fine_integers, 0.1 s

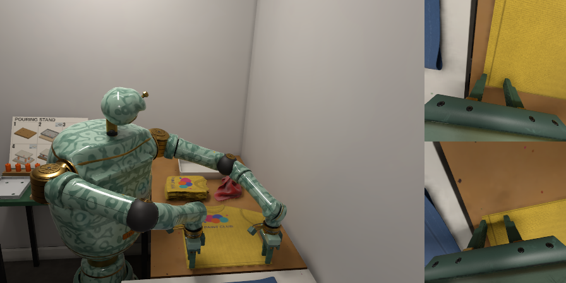R 381 97 16, 0 0 -100, -67 74 0, 37. L 601 295 16, -2 -2 -100, -65 76 -1, 37. Base. Camera 955 -772 878, -48 81 -34, 84 53 7
38095,9695,1634,-11219,29330,-67,3701,60138,29477,1616,10727,-29260,260,3700,0,0,0

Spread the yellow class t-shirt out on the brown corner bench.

37990,9667,1435,-11218,29336,-69,3401,60181,29526,1399,10728,-29262,250,3400,3,-5,-1
